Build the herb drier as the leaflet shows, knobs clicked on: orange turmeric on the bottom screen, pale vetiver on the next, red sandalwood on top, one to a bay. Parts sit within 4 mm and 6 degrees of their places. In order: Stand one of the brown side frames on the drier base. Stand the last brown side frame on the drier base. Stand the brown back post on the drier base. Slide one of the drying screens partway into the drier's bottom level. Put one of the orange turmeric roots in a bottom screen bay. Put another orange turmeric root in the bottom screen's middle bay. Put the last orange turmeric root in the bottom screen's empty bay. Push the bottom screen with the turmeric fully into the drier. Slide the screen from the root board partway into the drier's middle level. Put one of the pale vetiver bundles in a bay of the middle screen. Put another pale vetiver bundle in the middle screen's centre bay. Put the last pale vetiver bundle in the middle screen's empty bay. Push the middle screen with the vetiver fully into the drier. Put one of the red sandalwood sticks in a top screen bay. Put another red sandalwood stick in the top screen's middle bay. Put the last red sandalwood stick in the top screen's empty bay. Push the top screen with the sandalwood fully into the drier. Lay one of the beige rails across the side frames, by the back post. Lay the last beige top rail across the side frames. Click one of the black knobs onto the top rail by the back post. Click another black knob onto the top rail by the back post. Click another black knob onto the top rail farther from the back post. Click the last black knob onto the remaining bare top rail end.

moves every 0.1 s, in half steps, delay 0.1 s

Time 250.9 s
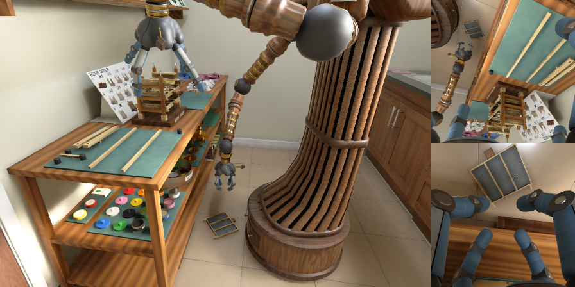C526 R519737584500600500428499431058t500461679i539500679m500538679r463500679e548594653 L463539445494597525446518418180t500600679i646500657m500401679r354500658e559504391

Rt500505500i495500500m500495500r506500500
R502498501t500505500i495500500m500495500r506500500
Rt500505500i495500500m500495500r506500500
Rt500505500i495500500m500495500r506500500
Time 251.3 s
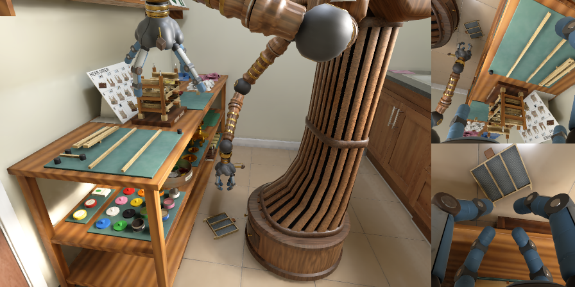C526 R519737584500600500428499431044t500469679i532500679m500532679r471500679e548594653 L463539445494597525446518418180t500600679i646500657m500401679r354500658e559504391

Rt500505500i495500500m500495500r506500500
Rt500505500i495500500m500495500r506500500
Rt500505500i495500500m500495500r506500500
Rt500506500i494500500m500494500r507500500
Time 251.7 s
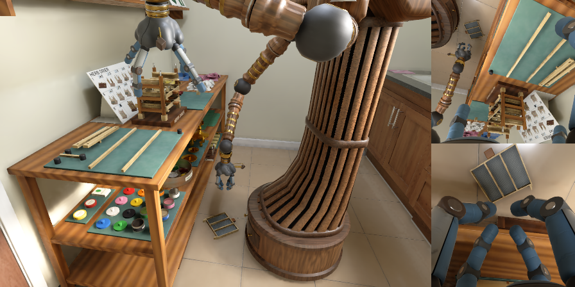C526 R519737584500600500428500431034t500474679i527500679m500527679r476500680e548594653 L463539445494597525446518418180t500600679i646500657m500401679r354500658e559504391

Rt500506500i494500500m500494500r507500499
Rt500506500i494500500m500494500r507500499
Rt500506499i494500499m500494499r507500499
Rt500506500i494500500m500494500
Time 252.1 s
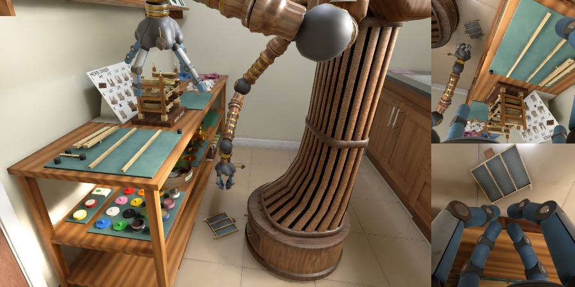C526 R519737584500600500428500431020t500481679i521500679m500521679r484500679e548594653 L463539445494597525446518418180t500600679i646500657m500401679r354500658e559504391

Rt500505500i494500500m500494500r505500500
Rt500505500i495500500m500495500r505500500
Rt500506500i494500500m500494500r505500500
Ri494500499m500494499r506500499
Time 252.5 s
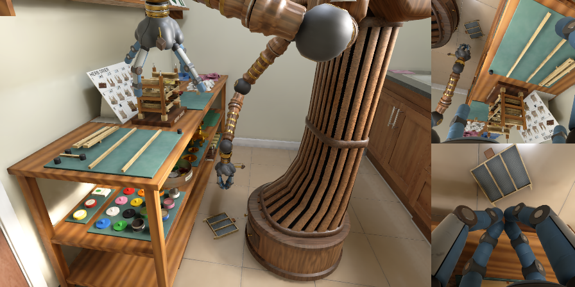C526 R519737584500600500428499431007t500487680i514500679m500514680r489501680e548594653 L463539445494597525446518418180t500600679i646500657m500401679r354500658e559504391

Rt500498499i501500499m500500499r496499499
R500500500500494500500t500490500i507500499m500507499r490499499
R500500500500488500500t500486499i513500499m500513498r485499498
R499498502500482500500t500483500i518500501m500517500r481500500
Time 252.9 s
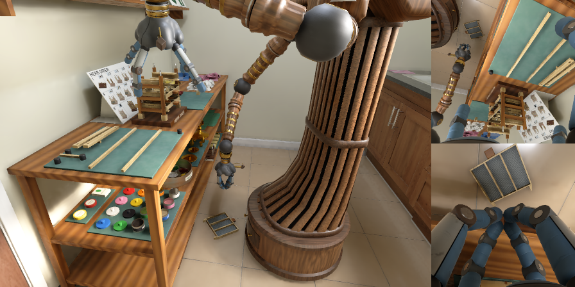C526 R519737584500600500430500428014t500483680i516500678m500516679r485500679e547594653 L463539445494597525446518418180t500600679i646500657m500401679r354500658e559504391

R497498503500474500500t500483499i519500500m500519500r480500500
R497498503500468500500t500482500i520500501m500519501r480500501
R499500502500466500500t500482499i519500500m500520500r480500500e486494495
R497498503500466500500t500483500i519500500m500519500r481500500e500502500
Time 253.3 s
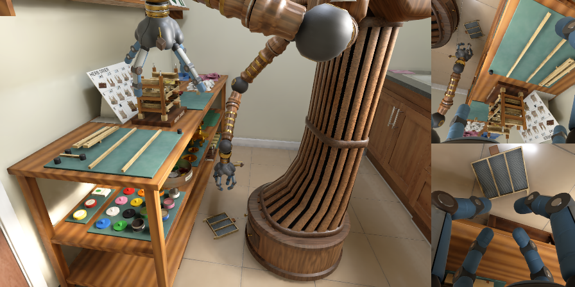C526 R518737584500600500447500415057t500461679i537500679m500537679r462500679e543591652 L463539445494597525446518418180t500600679i646500657m500401679r354500658e559504391

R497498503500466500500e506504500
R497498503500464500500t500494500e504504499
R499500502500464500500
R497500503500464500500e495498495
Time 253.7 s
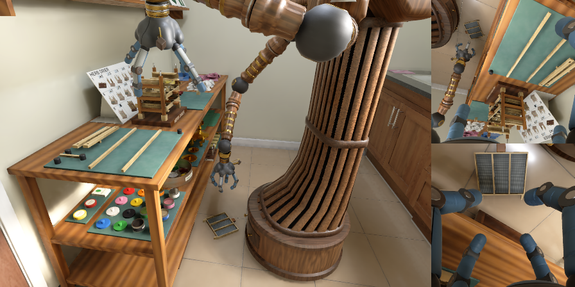C526 R517737585500600500471500404086t500447679i553500679m500553679r447500679e544592652 L463539445494597525446518418180t500600679i646500657m500401679r354500658e559504391

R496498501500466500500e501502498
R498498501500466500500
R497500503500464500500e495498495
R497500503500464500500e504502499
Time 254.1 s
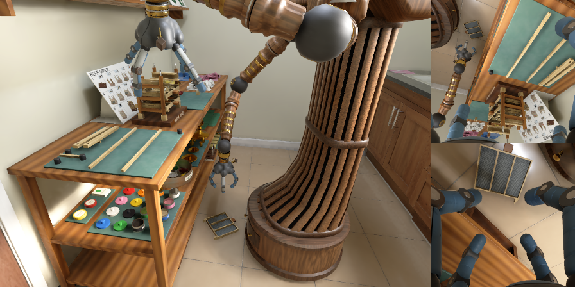C526 R516737585500600500502500400087t500447679i553500679m500553679r446500679e542591652 L463539445494597525446518418180t500600679i646500657m500401679r354500658e559504391

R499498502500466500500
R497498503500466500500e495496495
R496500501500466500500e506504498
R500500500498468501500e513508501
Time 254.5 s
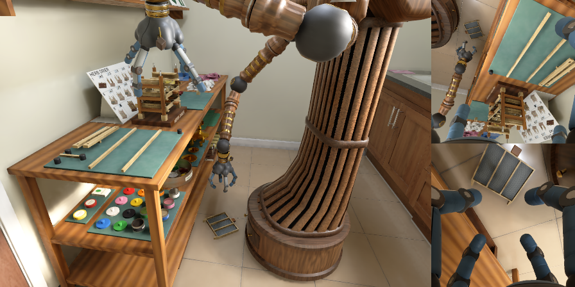C526 R516737585500600500526500403087t500447679i553500679m500553679r446500679e541590651 L463539445494597525446518418180t500600679i646500657m500401679r354500658e559504391

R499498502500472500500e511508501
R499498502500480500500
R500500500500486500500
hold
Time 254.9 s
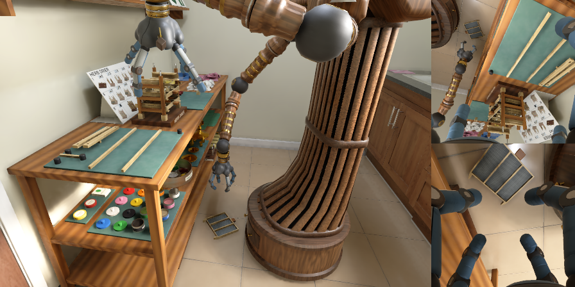C526 R515737586501600500544500410087t500447679i553500679m500553679r446500679e543591652 L463539445494597525446518418180t500600679i646500657m500401679r354500658e559504391

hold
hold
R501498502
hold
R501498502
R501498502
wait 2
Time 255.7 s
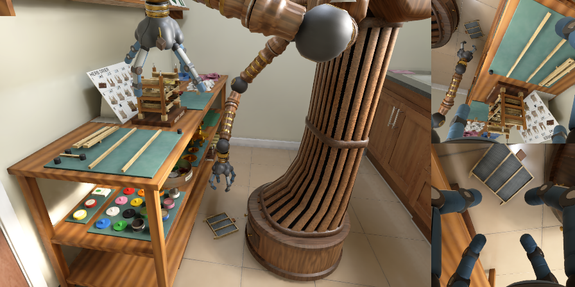C526 R515737586500600500545500411087t500447679i553500679m500553679r446500679e542591652 L463539445494597525446518418180t500600679i646500657m500401679r354500658e559504391

R501500502
R501504502 L502502501
R502510501e502514499 L502510501e495514504
R502520499e502524501 L503520503e493524504
R500528500e500532500 L501528504e493532504
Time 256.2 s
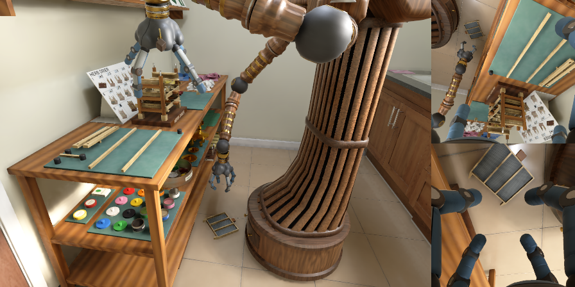C526 R515738586500600500545500411087t500447679i553500679m500553679r446500679e543592652 L463540445494597525446518418180t500600679i646500657m500401679r354500658e559505391

R500534500e499536498 L501534504e493536504
R501542502e501542496 L502542501e495544504
R501550502e502546491 L502548501e496548501
R500550500e501546489 L502548501e496548501
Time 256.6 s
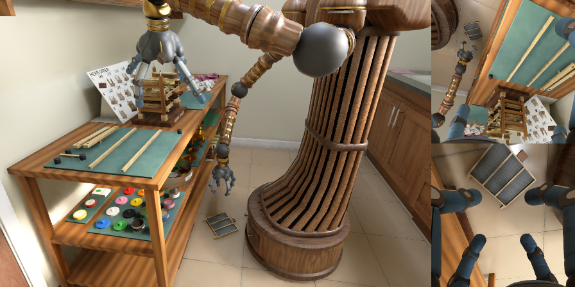C526 R515746586501600500545500411087t500447679i553500679m500553679r446500679e543600652 L463549445494597525446518418180t500600679i646500657m500401679r354500658e559513391

R502544499e500542494 L503540503e495544504
R502538499e499540498 L503536503e495542504
R502538501e500540500 L503536503e495542504
R501538502e500540500 L502536501e495540504
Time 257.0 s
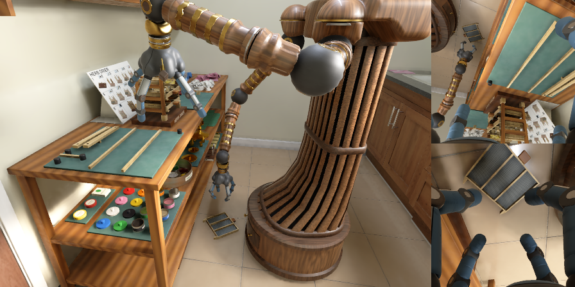C526 R515757586501600500545500411087t500447679i553500679m500553679r446500679e543610651 L463559446494597525446518418180t500600679i646500657m500401679r354500658e559523391

R500538500e499540498 L502536501e495540504
R500538500e499540498 L502536501e495540504
R502540499e499542498 L501538502e495542504
R502542499e499542498 L501540502e495544504
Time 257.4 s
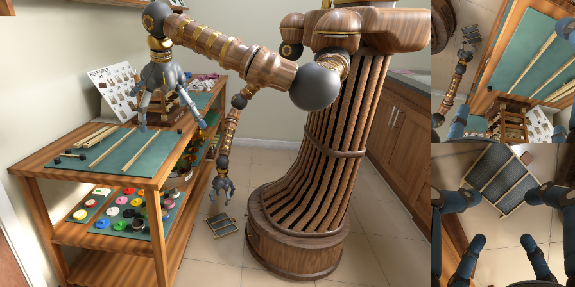C526 R515766586501600500545500411087t500447679i553500679m500553679r446500679e543619651 L463567445494597525446518418180t500600679i646500657m500401679r354500658e559532391

R500540500e499542498 L503540503e495542504
R500540500e499542498 L503540503e496542501
R500542500e499542498 L502540501e494544502
R502540501e500542500 L502538501e495542504
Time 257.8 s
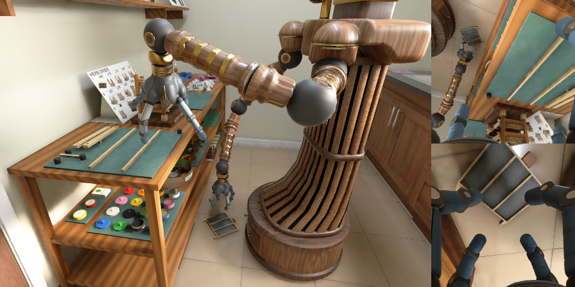C526 R515775586500600500545500411087t500447679i553500679m500553679r446500679e543628651 L463577446494597525446518418180t500600679i646500657m500401679r354500658e559541391

R501538502e500540500 L502538501e495542504
R500540500e499540498 L503538503e495542504
R500542500e499542496 L503540503e495542504
R502540499e499542498 L501538502e495542504
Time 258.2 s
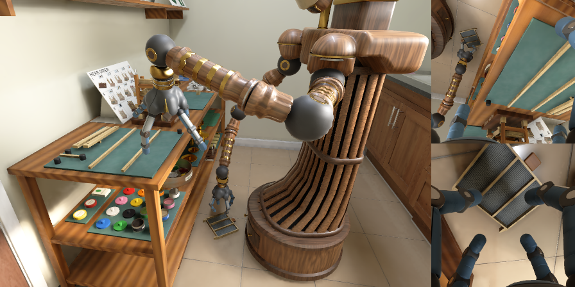C526 R515784586500600500545500411087t500447679i553500679m500553679r446500679e543637651 L463586446494597525446518418180t500600679i646500657m500401679r354500658e559551391

R500540500e499542498 L501538502e495544504
R500540500e499542498 L502540501e494544502
R500540500e500542500 L502540501e496542501
R500540500e500542500 L502540501e496542501
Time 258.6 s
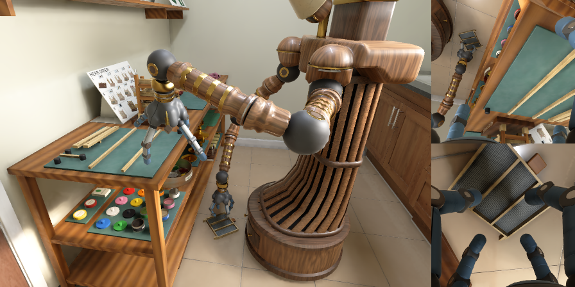C526 R515794586501600500545500411087t500447679i553500679m500553679r446500679e543647651 L463595446494597525446518418180t500600679i646500657m500401679r354500658e559560391

R500542500e499544498 L502540501e495544504
R500540500e500542500 L502538501e495544504
R501532502e499538504 L501530502e495538504
R501524502e498530507 L501522504e495528504
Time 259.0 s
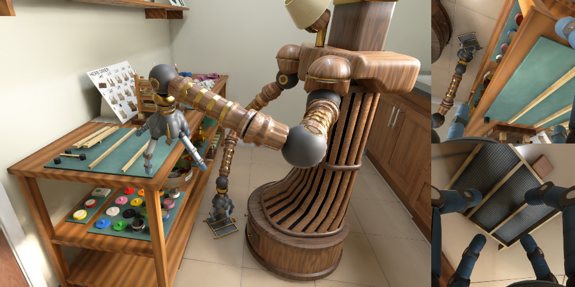C526 R515804586501600500545500411087t500447679i553500679m500553679r446500679e543658651 L463606445494597525446518418180t500600679i646500657m500401679r354500658e559571391

R500516500e498520501 L503514503e495518504
Re499508498 L502506501
hold
hold
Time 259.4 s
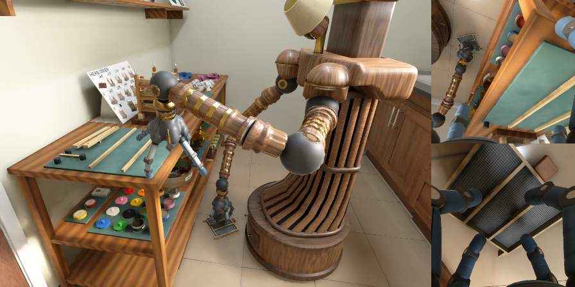C526 R515806586500600500545500411087t500447679i553500679m500553679r446500679e543661652 L463608446494597525446518418180t500600679i646500657m500401679r354500658e559573391

R502514499
R500528500
R499540498
R499546498
